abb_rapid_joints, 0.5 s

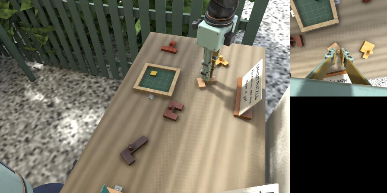R joints 43 55 81 0 44 69, 705 -621 46, 0 0 -100, 93 -37 0, 15. Torso joints 147. Camera 32 -636 675, 59 27 -76, 33 -94 -7
MoveAbsJ [42.7,55.0,81.0,0.2,43.9,68.8], vmax, fine, tool0;
g_MoveTo 14.8;
Set_torso [147.2];

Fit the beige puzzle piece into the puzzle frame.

MoveAbsJ [42.6,53.1,81.4,0.1,45.3,66.4], vmax, fine, tool0;
g_MoveTo 0.0;
